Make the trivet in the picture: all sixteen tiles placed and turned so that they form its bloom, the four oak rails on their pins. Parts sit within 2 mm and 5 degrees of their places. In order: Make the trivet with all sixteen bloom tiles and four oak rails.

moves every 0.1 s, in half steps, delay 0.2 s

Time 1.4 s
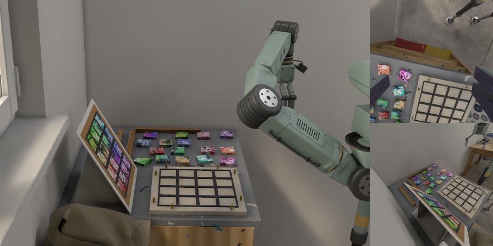C522 R583645660500600500525500403120e555618581

hold
R498500499500498500500
R495502496500496500500
R480506490500488500500
R460510481500478500500
R435516467500464500500
R413524456500452500500
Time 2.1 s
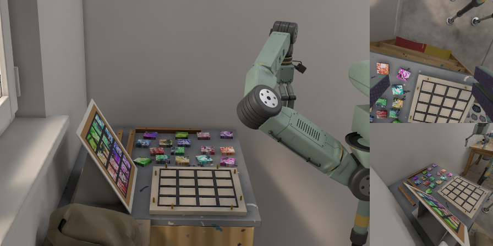C522 R581646659500600500530500405120e555619578

R398530450500442500500
R388534446500436500500
R384536442500434500500
R388534443499436502500
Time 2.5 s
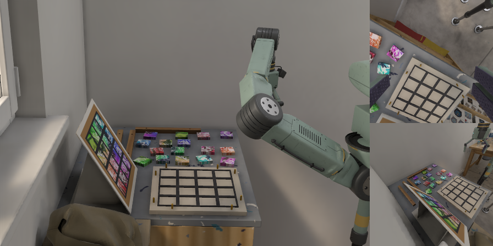C522 R562651650500600500562500422120e554622564

R387534445499434502500
R384536442499434502500
R384538442499434502500
R387536445500436503500
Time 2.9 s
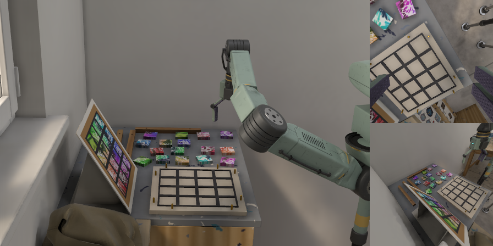C522 R539658638501600500591499458120e556625553

R393534447500438503500
R405530453500446503500
R426524463499458502500
R447518474499470502500
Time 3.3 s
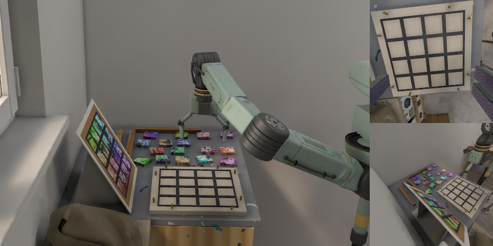C522 R516666627501600500600499502120e556628549

R471512489500484503500
R488506496500494503500
R497502500500498500500
hold
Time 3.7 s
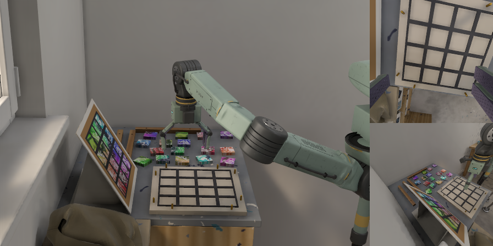C522 R506669622500600500598500521120e555629549

hold
hold
hold
B500497498
B501491496
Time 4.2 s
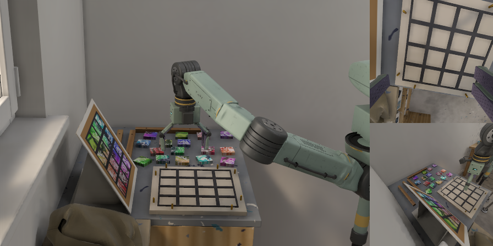C522 R506669622500600500598500522120e555629549

B501485493
B501479490
B501474487
B502470485
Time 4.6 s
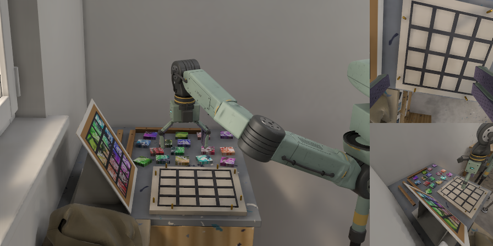C522 R505669629500600500598500520120e552629557

B502466483
B502462481
B502459480
B502457479
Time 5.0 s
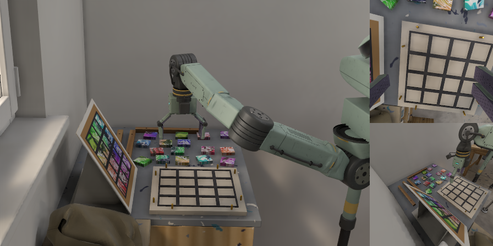C522 R503669649500600500599500516120e547629576

B502456478
B502455478
B502456478
B502457479
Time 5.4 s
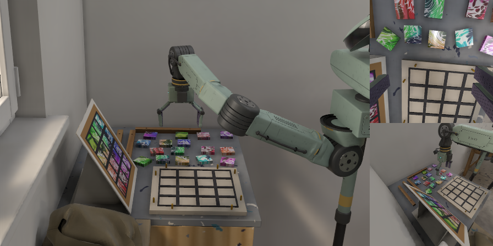C522 R502669677500600500600500510120e541629602

B501460480
B501463482
B502466483
B502470485
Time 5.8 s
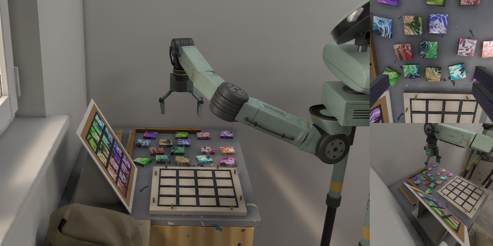C522 R503669705500600500600500504120e537629627

B501475488
B501480490
B501486493
B501492496
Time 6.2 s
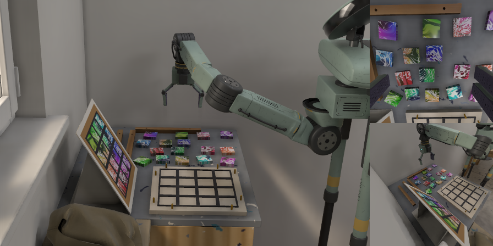C522 R504669724500600500600500500120e536629643

hold
hold
hold
hold
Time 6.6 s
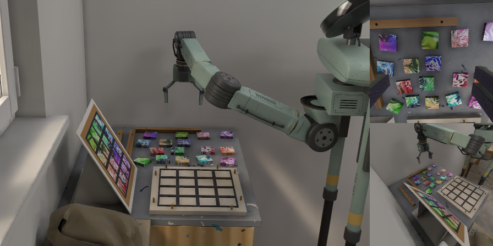C522 R505669728500600500600500499120e535629646

hold
R499502502500500500460
R499506504500500500460
R499516512500500500460
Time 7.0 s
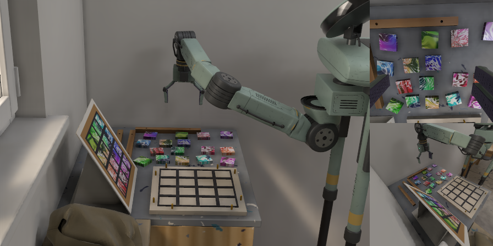C522 R505669728500600500600500499119e535629646

R500528517500500500460
R499546522500500500460
R498562523500500500461
R497576525
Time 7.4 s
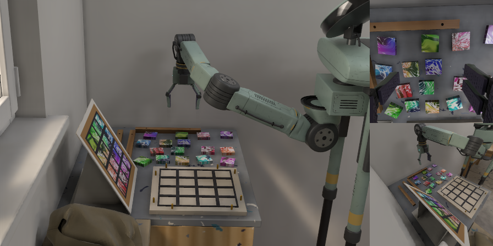C522 R504675731500600500600500499088e534631648

R498582526
R498580526
R498572526
R497556520
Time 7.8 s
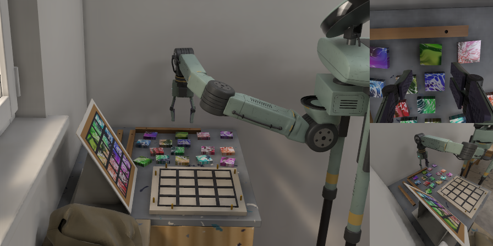C522 R504691737501600500600499499058e531639651

R498540516
R500522507
R500510503
hold
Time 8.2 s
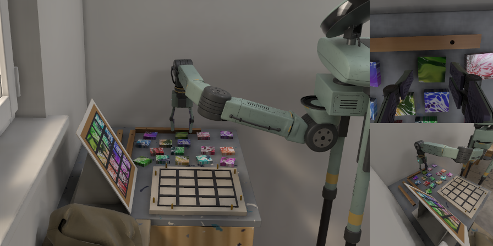C522 R504700740501600500600499499058e530643654

hold
R500500500
hold
R500502500
R500510500
R501520498
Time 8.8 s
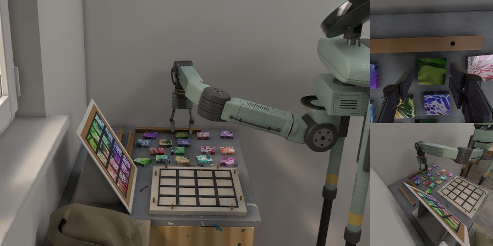C522 R504701740500600500600500499058e530643654

R501522498502498501500
R500520500
R500512500
R500506500500500500460
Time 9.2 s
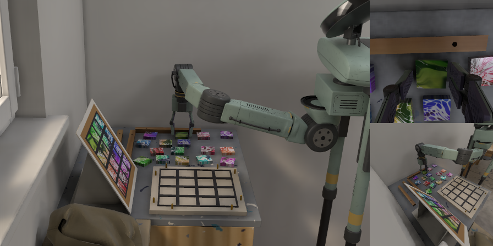C522 R504705740500600501600500500058e529645653

R500502500500500500460
R500500500500500500460
R500500500500500500460
R500500500500500500490
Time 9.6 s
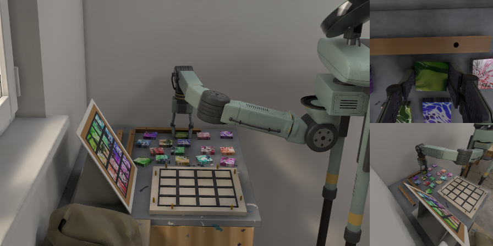C522 R504706740500600500600500500049e529646653

R500500500500500500490
R500500500500500500490
hold
R500498500
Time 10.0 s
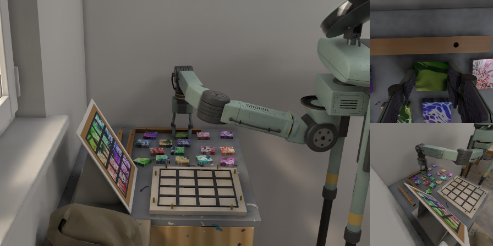C522 R504706740500600500600500500049e529646653

R501486498
R501472496
R499456487500496500500
R498450476500492500500
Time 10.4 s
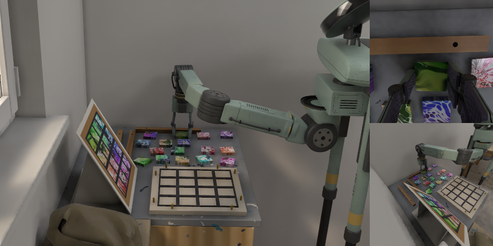C522 R504703740500600501600500499049e529644653

R496456458500486500500
R498468439498480499500
R494484416498470499500
R494494399500464500500
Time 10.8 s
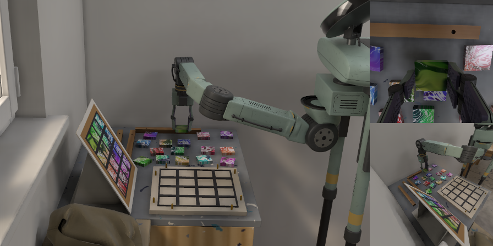C522 R503694731500600500600500509049e531639645

R493500381500460500500
R492500372498458499500
R491500367498454499500
R492500365500454497500
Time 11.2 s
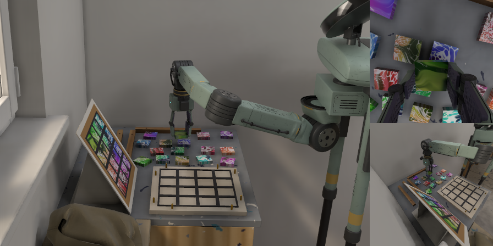C522 R502694708499600500593501536049e537637625

R492500368500456497500
R490500364498454499500
R491500367500454500500
R492500365500454500500
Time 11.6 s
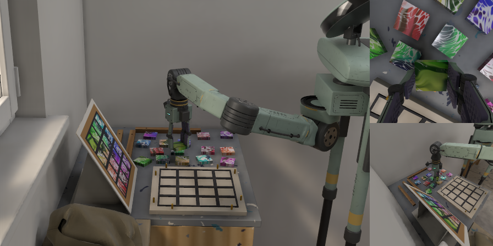C522 R500694681500600501577500564049e549636605

R492500365498454499500
R492498365498454499500
R492498365498454499500
R492500368500456500500
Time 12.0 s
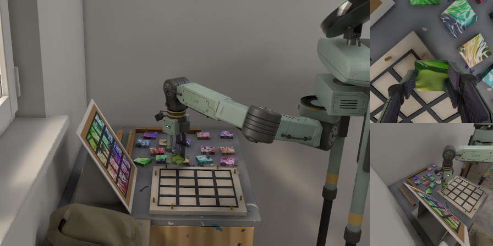C522 R498694653500600501552500586049e564635590

R492502365498454499500
R492500372498456499500
R492500382497460500500
R494500396499466502500
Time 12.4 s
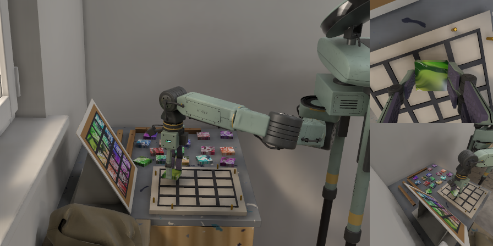C522 R497694626500600501522499598049e575636582

R495502415499472502500
R496506438500478500500
R496508458498486499500
R499512474498492499500
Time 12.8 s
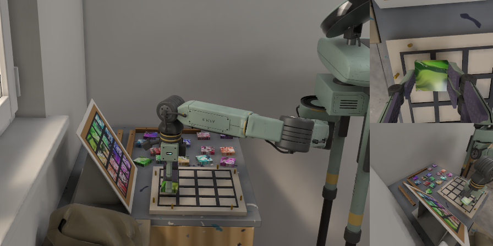C522 R495694608500600501501499600049e581636578

R500510490499496502500
R500506497
hold
R500500500
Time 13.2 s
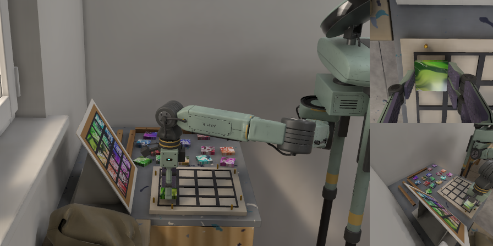C522 R495696605499600500497500600049e582637578

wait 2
R497510500
R497518500
R497524500
R498520499
R500514500
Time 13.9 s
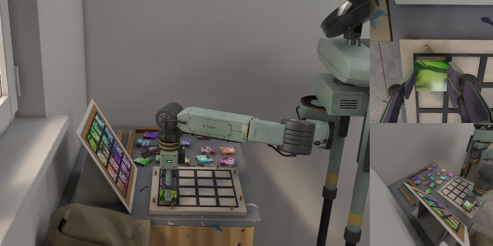C522 R495699605499600500497500600049e581639578

R500506500
hold
hold
R501500498500500497510
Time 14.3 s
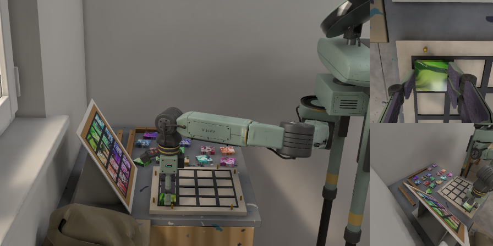C522 R495701605499600500497500600049e581639577

R500500500500500497509
R500500500500500500500
hold
R500496500
R499486502
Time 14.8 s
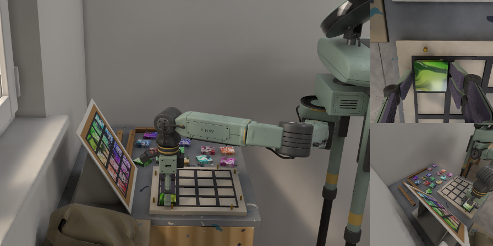C522 R495701605500600500497500600058e581639577

R498474506500502500500
R498468513500506500500
R496474526500510500500
R493486544500516500500
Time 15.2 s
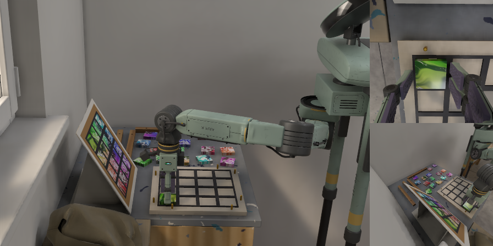C522 R495698605500600500498500600058e581637578

R488496568500524500500
R485500588500532500500
R482500606500540500500
R479500621500544500500
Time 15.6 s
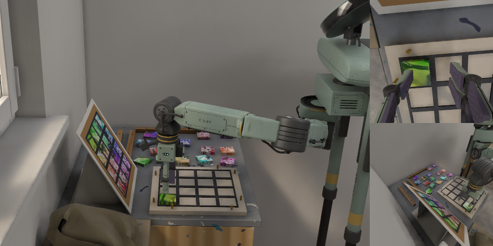C522 R493695616500600500512500599058e575637582

R477500630500546500500
R478500632500548500500
R479500633500550500500
R478500635502550501500
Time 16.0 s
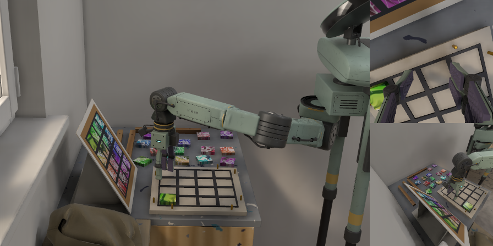C522 R488695641500600499542500591058e561637591

R477500634502548501500
R475500633502548501500
R478500632500548500500
R478500635500550500500
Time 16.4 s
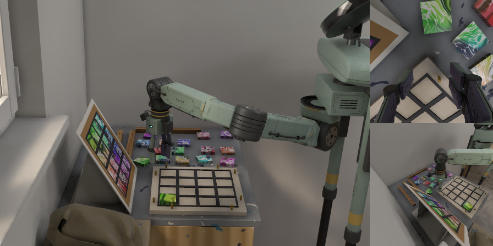C522 R484695669500600500571500570058e546638607

R478500632502548501500
R478500632502548501500
R477502630502548501500
R477500630502548501500
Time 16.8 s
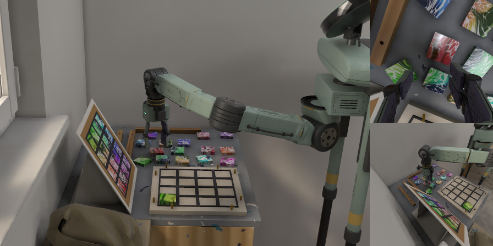C522 R479695697501600500591500541058e534641629

R479500621502544501500
R480500612500540503500
R482506593500534503500
R486512574500528503500
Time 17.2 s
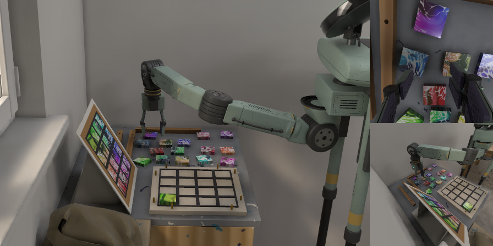C522 R475695723501600500600499509058e529644655

R488520553502520501500
R491524533500512503500
R495524516500506503500
R498516506
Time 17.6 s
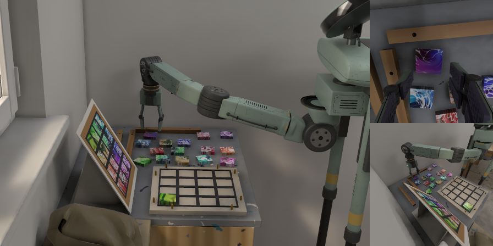C522 R473698737501600500600499491058e530647669

R499506502
R498502499
hold
hold
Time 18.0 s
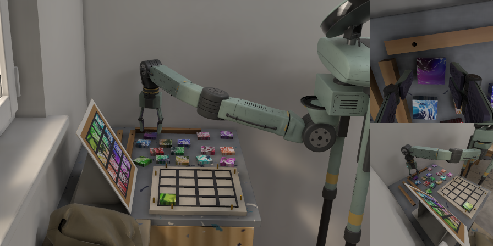C522 R472701739500600500599500489058e529648669

hold
hold
R500510500
R500520500
R500524500
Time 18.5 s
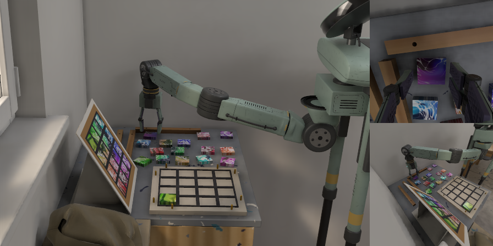C522 R472701738500600500599500489058e529648669

R500520500
hold
R500506500501500498460
R500502500501500498460
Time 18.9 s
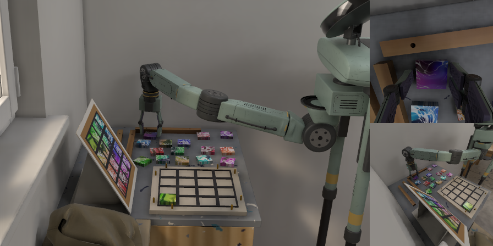C522 R472705738500600500599500489058e529650668

R500502500500500500460
R500500500500500500460
R500500500500500500490
R500500500500500500490
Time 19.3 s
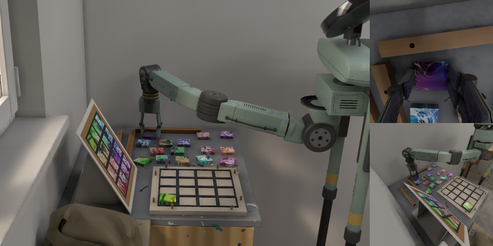C522 R472706738500600500599500489049e529651668

R500500500500500500490
hold
R500498500
R501486498
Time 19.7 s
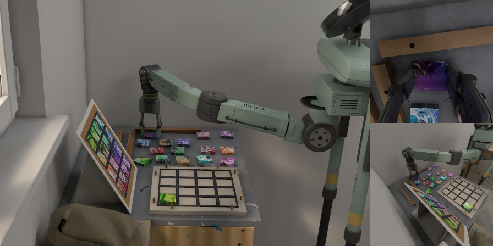C522 R472706738500600500599500489049e529651668

R502472497500498500500
R507456488500494500500
R512448477500488500500
R522454457500480500500
